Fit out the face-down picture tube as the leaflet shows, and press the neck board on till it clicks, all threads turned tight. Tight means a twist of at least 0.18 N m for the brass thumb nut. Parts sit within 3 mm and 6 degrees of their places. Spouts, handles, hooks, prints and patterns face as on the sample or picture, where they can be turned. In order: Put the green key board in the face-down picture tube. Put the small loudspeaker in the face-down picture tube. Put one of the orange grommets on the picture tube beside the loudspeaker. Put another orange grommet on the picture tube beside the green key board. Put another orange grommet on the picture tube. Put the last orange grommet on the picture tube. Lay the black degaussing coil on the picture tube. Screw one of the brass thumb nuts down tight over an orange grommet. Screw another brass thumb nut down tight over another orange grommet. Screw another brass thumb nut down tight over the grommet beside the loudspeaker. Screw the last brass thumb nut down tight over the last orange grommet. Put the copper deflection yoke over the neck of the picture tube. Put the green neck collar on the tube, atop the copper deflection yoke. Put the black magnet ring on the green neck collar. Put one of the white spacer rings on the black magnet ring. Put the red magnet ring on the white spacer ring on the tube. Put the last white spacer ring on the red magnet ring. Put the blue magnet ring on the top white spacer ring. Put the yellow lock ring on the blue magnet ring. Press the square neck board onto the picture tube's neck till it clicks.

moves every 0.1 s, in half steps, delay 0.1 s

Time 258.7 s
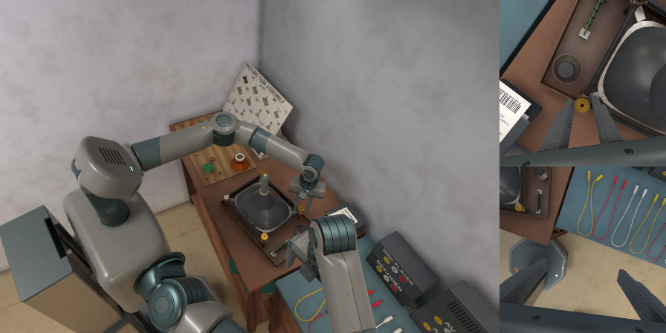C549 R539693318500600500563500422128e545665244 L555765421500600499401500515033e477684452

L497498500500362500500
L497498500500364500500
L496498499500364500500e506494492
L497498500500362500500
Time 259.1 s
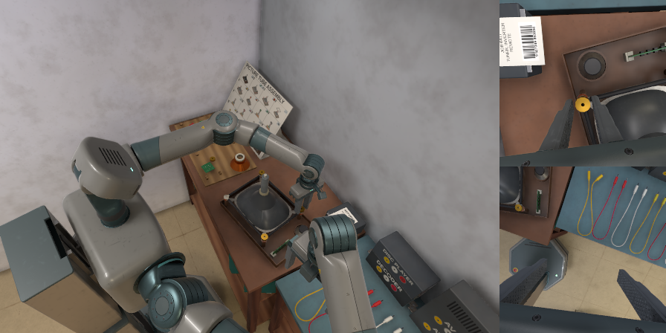C549 R539693318500600500563500422128e545665244 L555765421500600500423500437033e477682452

L497498500500362500500e510490487
L497498500500362500500
L497498500500362500500
L497496498500362500500e506492489
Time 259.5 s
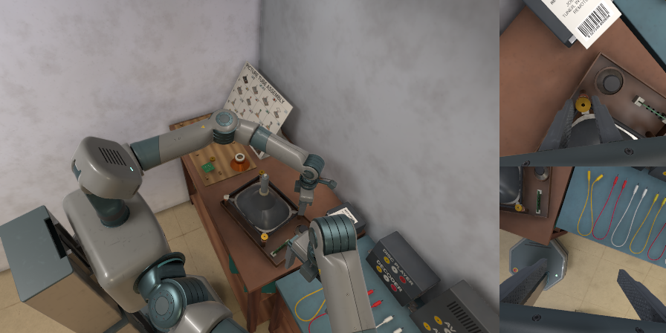C549 R539693318500600500563500423128e545665244 L555765421500600500495500400033e477680451

L497498498500362500500
L497496500500362500500e507488488
L497498500500362500500
L497496500500362500500
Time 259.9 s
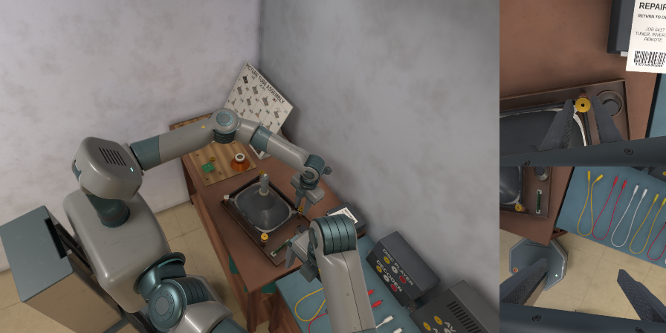C549 R539693318500600500563500423128e545665244 L555765421500600501571501429033e477678450

L497498500500362500500e503488490
L497498500500364500500
L497498500501370498500
L496498499500382500500
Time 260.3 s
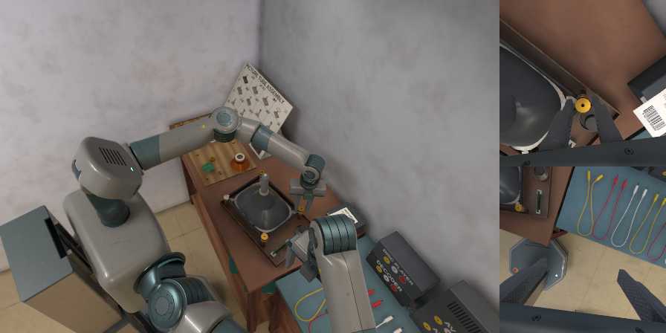C549 R539693318500600500563500423128e545665244 L555765421499600500600501505033e478676449

L497498500500418500500e504496491
L497498500500464500485
L497498500501528498500
L497498500500578497500
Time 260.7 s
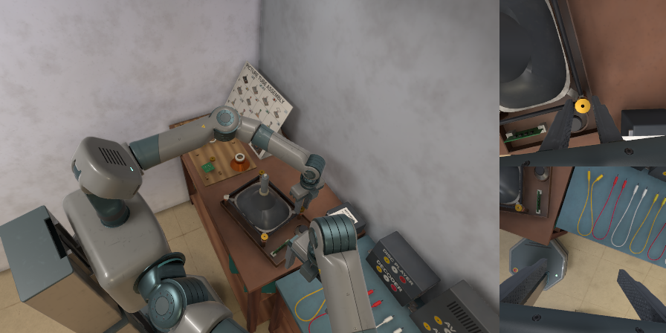C549 R539693318500600500563500423128e545664244 L555765421499600500583501555026e478674449

L497498500498612499500e502514501
L496498499498628499500
L496498499500634500490
L496498499500638500500
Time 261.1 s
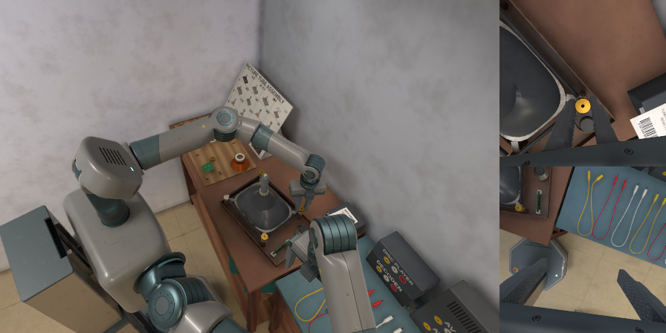C549 R539693318500600500563500423128e545664244 L555765421499600500600501502026e478676449

L496498499498638499500e500518503
L496498499498638499500
L496498499498638499500
L496498499498638499500e502516501
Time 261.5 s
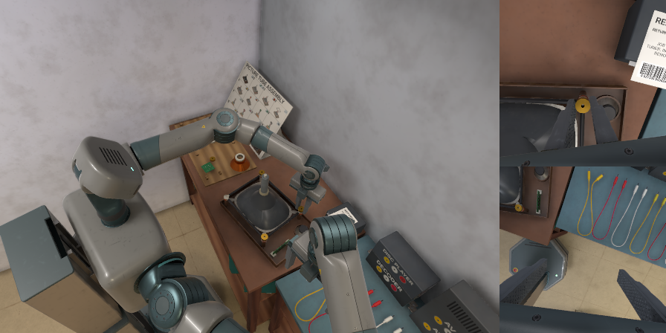C549 R539693318500600500563500422128e545665244 L556765421500600501561501421026e477679451

L494498501498638499500
L494498501500638500500
L494498501499638502500e501516498
L494498501499638502500
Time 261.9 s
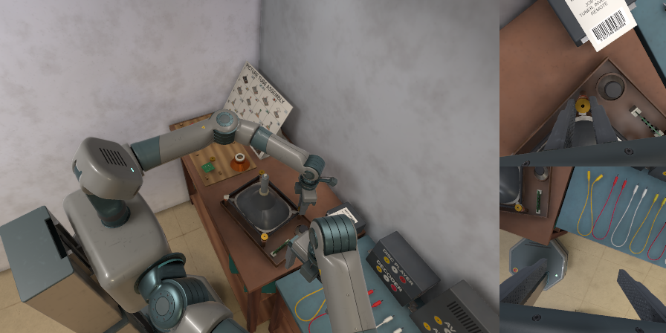C549 R539693318500600500563500422128e545665244 L556765421500600501482501402026e477681452

L494498501499638502500e504512495
L494498501499638502500
L494498501499636502500e500510497
L495498504499636502500
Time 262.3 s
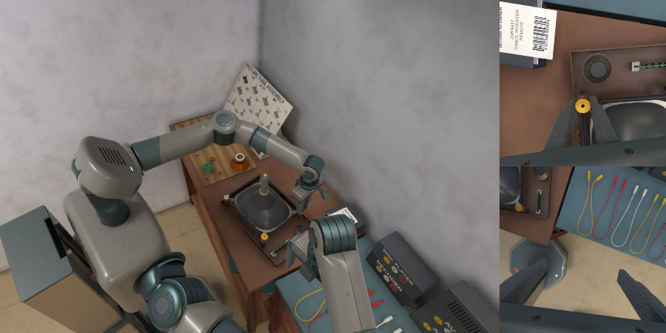C549 R539693318500600500563500423128e545664244 L556765421501600500421501439026e477682452

L495498504499638502500
L495498504499638502500e504514495
L496498502502638501500
L496498502502638501500e506508492
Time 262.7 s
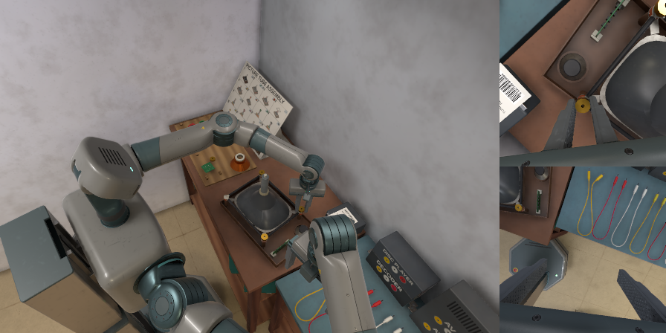C549 R539693318500600500563500422128e545664244 L555765421501600500401501517026e476684453

L496498502502638501500
L496498502502636501500e503506492
L498498503502630501500
L498498503502618501500
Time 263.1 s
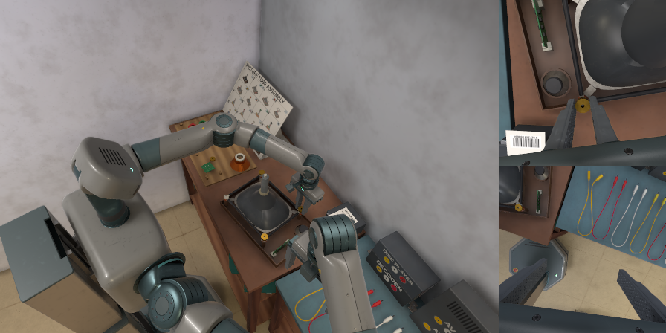C549 R539693318500600500563500423128e545665244 L555765421500600499446501584026e476685453

L498498503502582501500
hold
hold
L497498500
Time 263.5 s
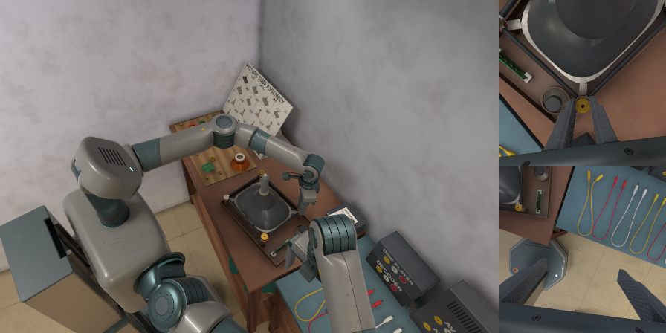C549 R539693318500600500563500423128e545664244 L555765421500600499499501600026e476687453

hold
L497498500500494500510e506492492
L497498500502460501508
L497498500502420501500
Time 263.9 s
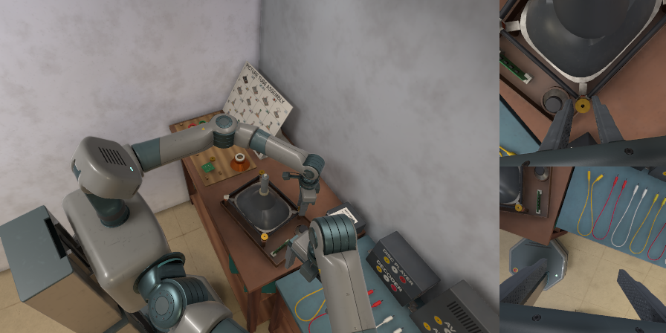C549 R539693318500600500563500423128e545664244 L555765421500600499497501600035e476686453

L497498500502388501500
Re500502500 L497498500501372498500e504498495
L497498500501366498500
L497498500500362500500e504494495
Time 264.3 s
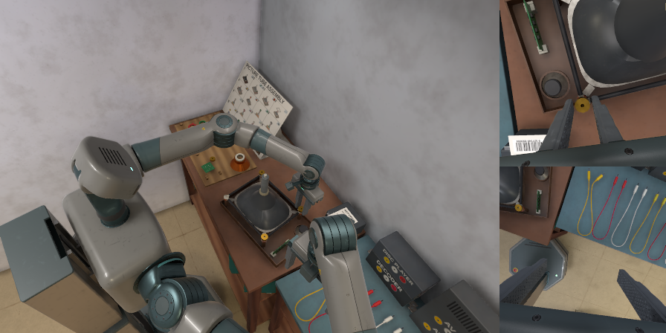C549 R539693318500600500563500422128e545664244 L555765421500600500436500577034e477685452

Re505508504 L497496500500362500500
L497496500500362500500
L497498500500362500500e506494492
L497498500500362500500
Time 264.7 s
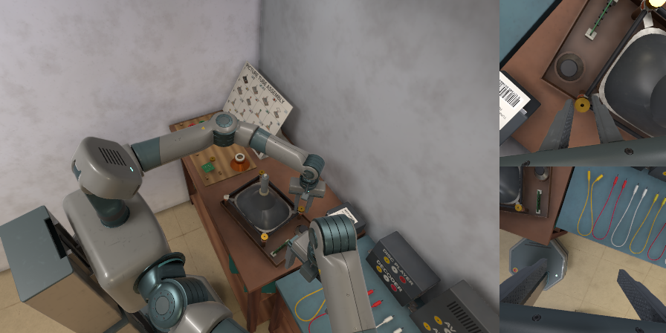C549 R539693318500600500563500423128e546665244 L555765421500600500400500505034e477684452

L497498500500362500500
L496498499500362500500e506498492
L496498499500362500500
L497498500500362500500e503490492
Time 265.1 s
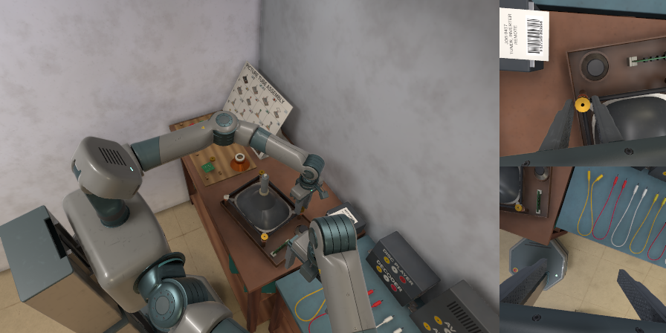C549 R539693318500600500563500423128e546665244 L555765421500600500437500422034e477682452

L497498500500362500500
L497496500500362500500
L496498499500362500500e504490491
L497498500500362500500
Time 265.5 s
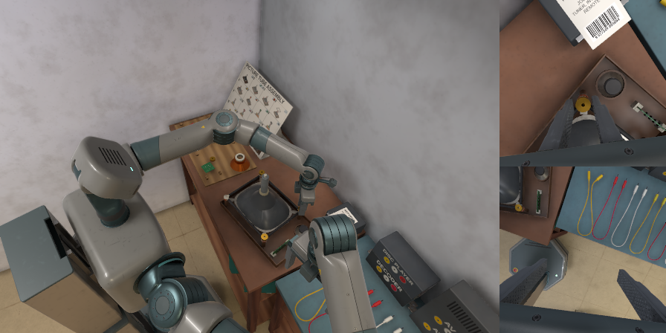C549 R539693318500600500563500423128e546665244 L555765421500600500516500401034e477681452

L498498499500362500500
L498498499500362500500e507494488
L497498500500362500500
L497496500500362500500e506490489
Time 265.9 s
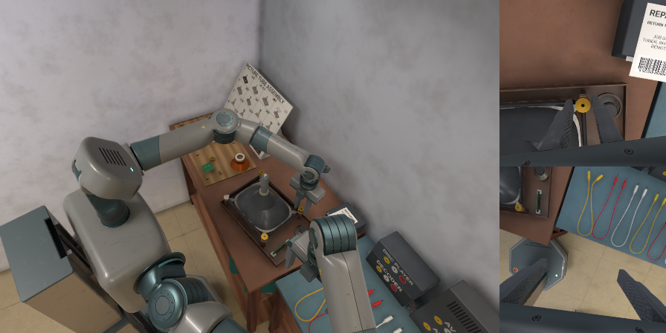C549 R539693318500600500563500422128e546665244 L555765421500600500578500437034e477679451

L496496502500362500500
L497496500500364500500e502488491
L497498500500370500500
L497498500500382500500
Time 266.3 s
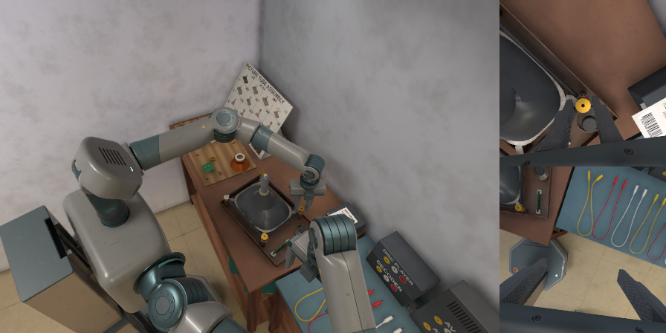C549 R539693318500600500563500423128e546665244 L555765421499600500599501515034e478677450

L497498500501418498500
L497498500501466498485e503494492
L497498500500528500500
L497498500500576500500
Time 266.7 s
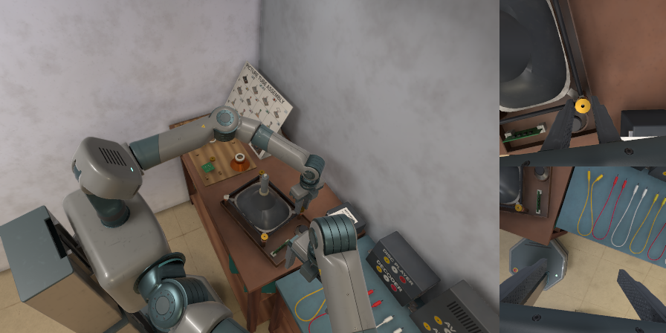C549 R539693318500600500563500423128e546665244 L555765421500600500584500554025e478675449

L497498500500612500500
L496498499500628500500e503514500
L496498499500636500500
L496498499500638500490
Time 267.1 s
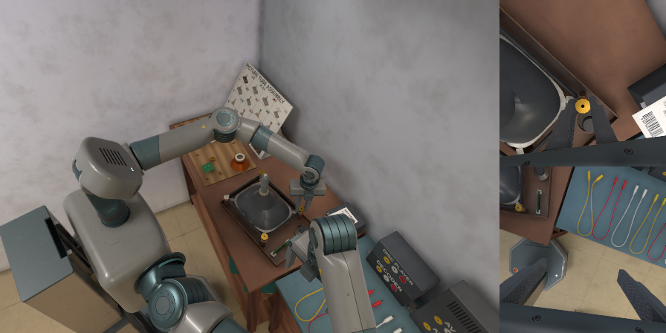C549 R539693318500600500563500423128e546665244 L555765421500600501598500482025e478677450

L496498499499638502500e500520500
L496498499499638502500
L496498499499638502500
L496498499499638502500e502518497
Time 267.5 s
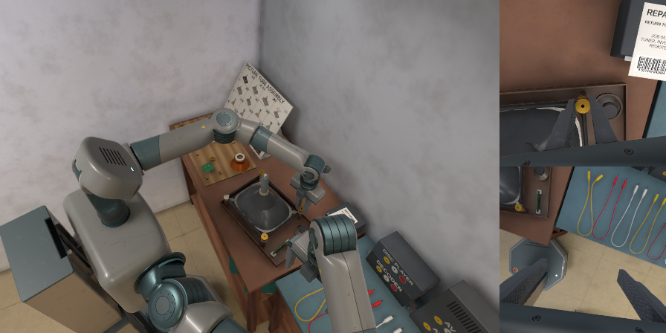C549 R539693318500600500563500422128e546665244 L556765421500600501561500421025e477679451

L494498501499638502500
L494498501500638500500e501508498
L494498501500638500500
L494498501500638500500
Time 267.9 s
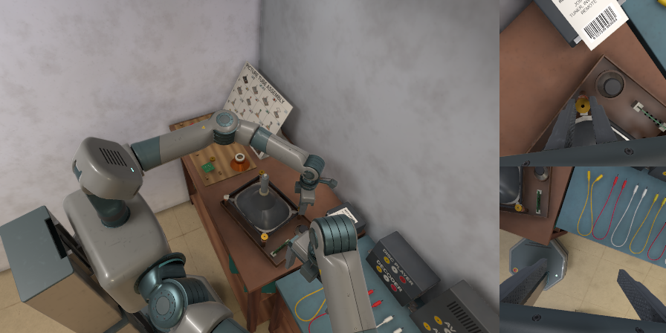C549 R539693318500600500563500422128e546665244 L556765421500600500482500402025e477681452

L494498501500636500500e501516498
L494498501500636500500
L494498501500638500500e504508495
L496498502500638500500
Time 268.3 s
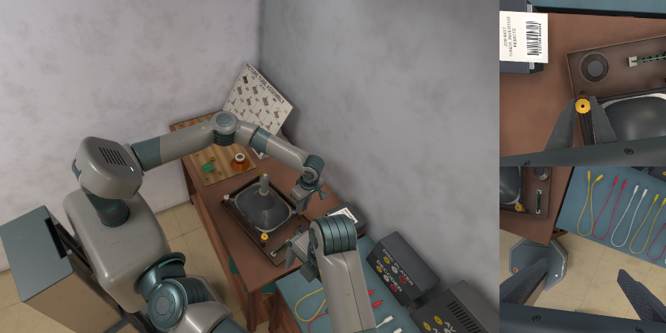C549 R539693318500600500563500422128e546665244 L555765421500600500410500456025e477683452

L496498502500638500500
L496498502500638500500e501510496
L496498502500638500500
L496498502500638500500
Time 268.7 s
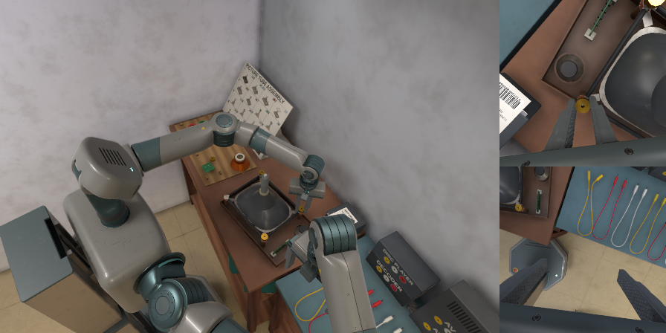C549 R539693318500600500563500423128e546665244 L555765421500600500404500527025e477684452

L496498502500638500500e504506495
L498498503500636500500
L498498503500630500500
L498498503500618500500
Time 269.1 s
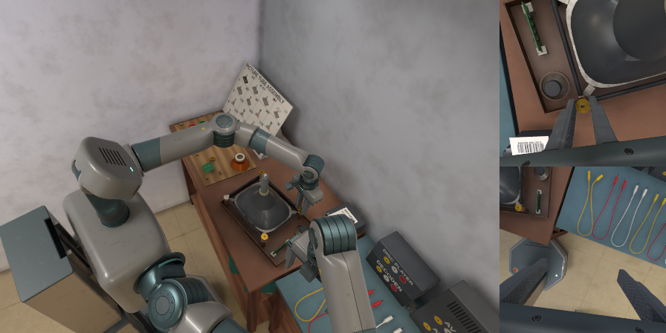C549 R539693318500600500563500423128e546665244 L555765421500600499455500589025e476685452

L499498502500582500500
hold
L497498500
hold
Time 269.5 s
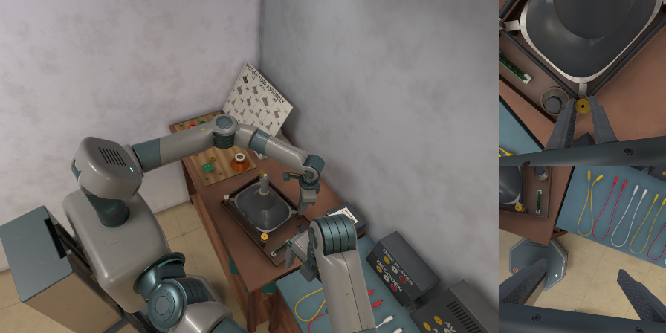C549 R539693318500600500563500423128e546665244 L555765421500600500499500600025e476687452

hold
L497498500500476500510e506492492
L497498500500450500509
L497498500500414500500
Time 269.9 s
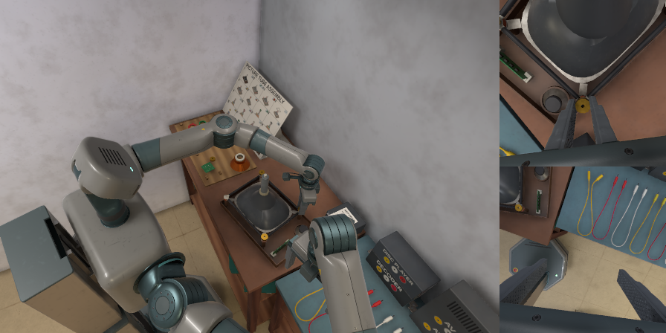C549 R539693318500600500563500423128e546665244 L555765421500600499492501600034e476686452

L497498500500388500500
L497498500500370500500e504500495
L497498500500364500500
L497498500502362501500e505494494
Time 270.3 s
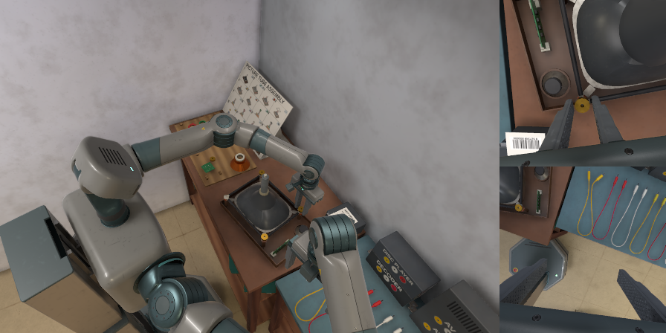C549 R539693318500600500563500423128e546665244 L555765421500600499432500573034e476686452

L498496499500362500500
Re502504501 L498496499500362500500e504492491
L497496500500362500500
L496498502502362501500
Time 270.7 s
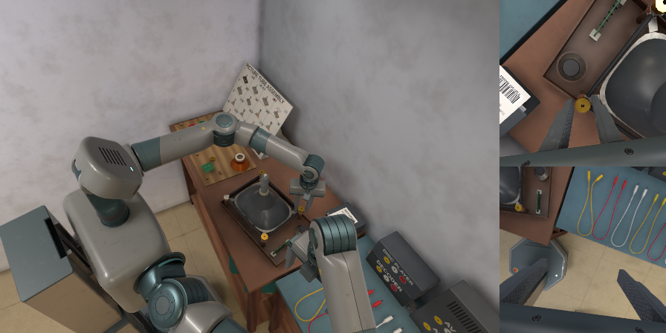C549 R539693318500600500563500423128e546665244 L555765421500600499400500499034e477684452

L497498500500362500500e507494490
L497498500500362500500
L497496500500366500500
L496496499500386500500
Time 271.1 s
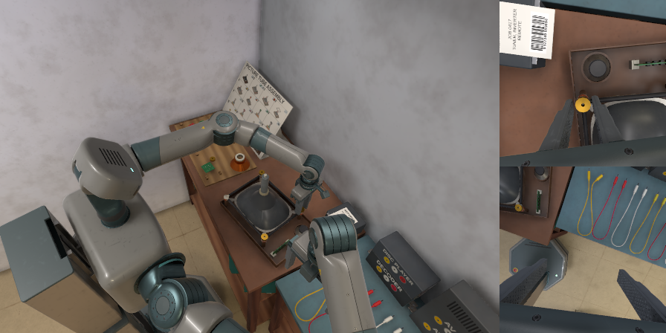C549 R539693318500600500563500422128e546665245 L555765421500600500434500425034e477683452

L496496499500412500500e506496492
L497498500500446500500
L497498500500480500485
L497498500500520500500
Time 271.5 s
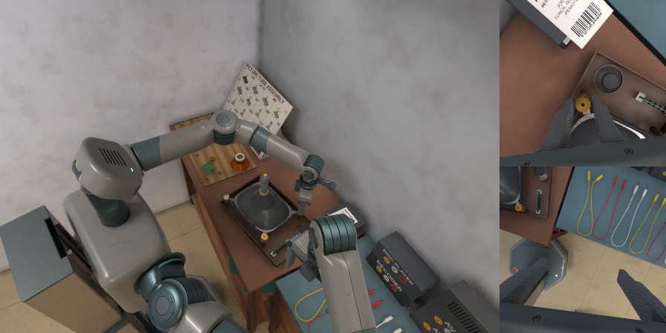C549 R539693318500600500563500423128e546665245 L555765421500600500478500403034e477681452

L497498500500554500500
L497498500500574500500e505508494
L497498500500582500500
L497498500500584500500
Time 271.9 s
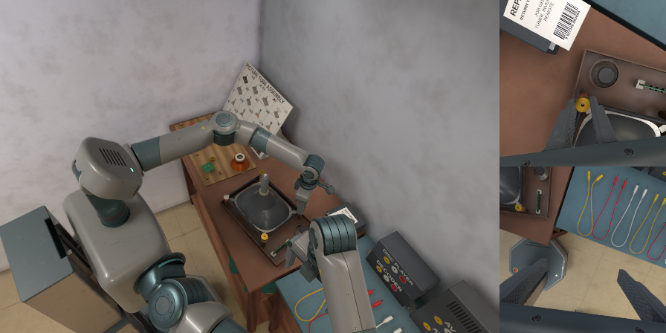C549 R539693318500600500563500423128e546665244 L555765421500600500449500414025e477682452

L497498500500582500490
L497498500500580500500e505508494
L497498500500576500500
L497498500500570500500
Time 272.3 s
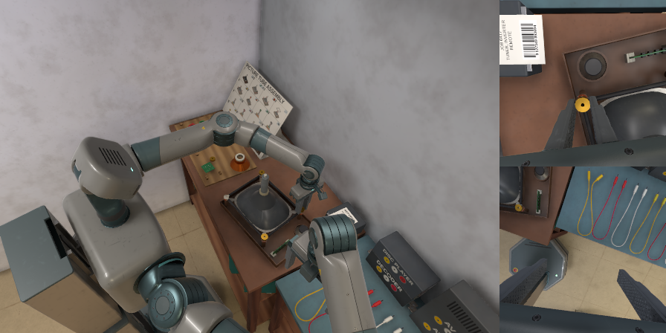C549 R539693318500600500563500423128e546665244 L555765421500600500415500448025e477683452

L497498500500560500500
L496498499500540500500
hold
hold
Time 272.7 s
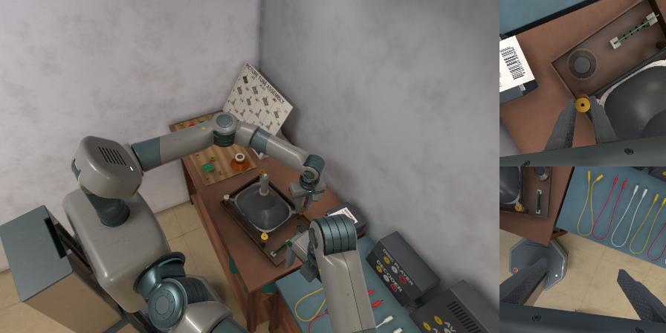C549 R539693318500600500563500423128e546665244 L555765421500600500403500475025e477684452

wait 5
L494498498
hold
hold
L497498500500500500500
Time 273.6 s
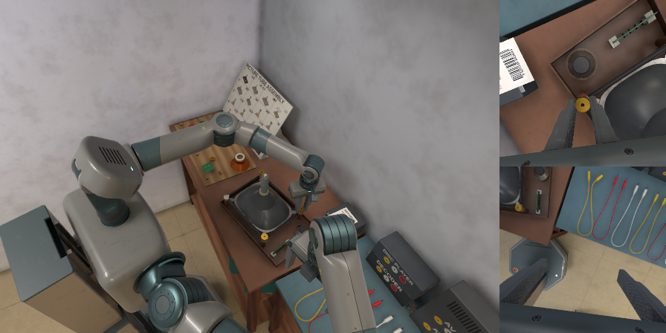C549 R539693318500600500563500423128e546665244 L555765421500600500403500477025e477684452

hold
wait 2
L497498500500500500510
hold
hold
